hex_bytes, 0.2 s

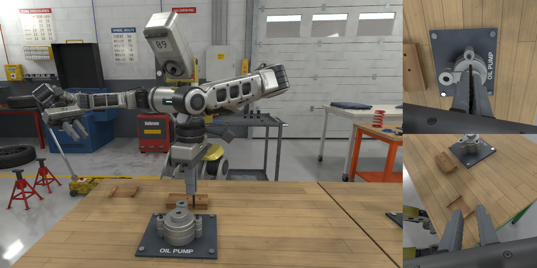R -407 191 714, 68 64 -36, -47 0 -88, 21. L -26 260 479, 0 100 0, -31 0 -95, 5. Base. Camera 404, 0 26 97, 100 1 0

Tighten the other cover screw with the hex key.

800800800800800800D0383E7F182280280342AFFF800800800
